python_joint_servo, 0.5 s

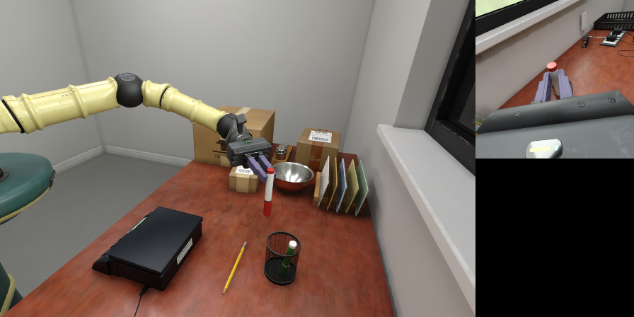R joints -22 79 -61 67 -20 48 105, 692 -254 240, 3 -96 -27, -100 -3 -1, 15. Torso joints 670. Camera 393 -692 527, 40 81 -42, 90 -44 2
arm.servo_j([-0.382, 1.373, -1.068, 1.163, -0.352, 0.841, 1.828])
arm.gripper.move(0.015)
torso.move(0.670)

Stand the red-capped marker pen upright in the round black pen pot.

arm.servo_j([-0.272, 1.447, -1.083, 1.098, -0.353, 0.781, 1.843])
arm.gripper.move(0.000)
